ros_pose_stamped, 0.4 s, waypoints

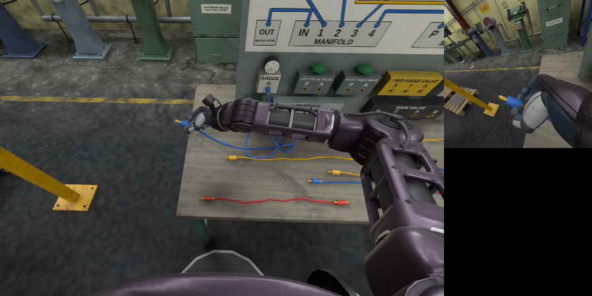R 484 117 1013, -23 82 -52, 96 9 -28, 3, tips 14 27 91, 15 48 92, 6 38 53, -9 36 47, -18 35 43. Base. Head 2 56. Camera 122 0 1446, 56 2 -83, 3 -100 0
pose: {position: {x: 0.4840, y: 0.1167, z: 1.0134}, orientation: {x: -0.634, y: -0.599, z: -0.228, w: 0.433}}
gripper: {position: 0.0035}
thumb: {thumb_x: 0.0138, thumb_y: 0.0269, thumb_z: 0.0905}
index: {index_x: 0.0155, index_y: 0.0483, index_z: 0.0919}
middle: {middle_x: 0.0057, middle_y: 0.0377, middle_z: 0.0530}
ring: {ring_x: -0.0089, ring_y: 0.0359, ring_z: 0.0468}
little: {little_x: -0.0183, little_y: 0.0348, little_z: 0.0425}
base: {forward: 0.0000, left: 0.0000, turn_left: 0.000}
head: {pan: 0.027, tilt: 0.978}

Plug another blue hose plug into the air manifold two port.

pose: {position: {x: 0.4160, y: 0.1267, z: 1.1563}, orientation: {x: -0.561, y: -0.537, z: -0.215, w: 0.592}}
gripper: {position: 0.0000}
thumb: {thumb_x: 0.0178, thumb_y: 0.0523, thumb_z: 0.0736}
index: {index_x: 0.0207, index_y: 0.0251, index_z: 0.0738}
middle: {middle_x: 0.0057, middle_y: 0.0378, middle_z: 0.0529}
ring: {ring_x: -0.0091, ring_y: 0.0361, ring_z: 0.0466}
little: {little_x: -0.0177, little_y: 0.0340, little_z: 0.0431}
base: {forward: 0.0001, left: -0.0001, turn_left: 0.000}
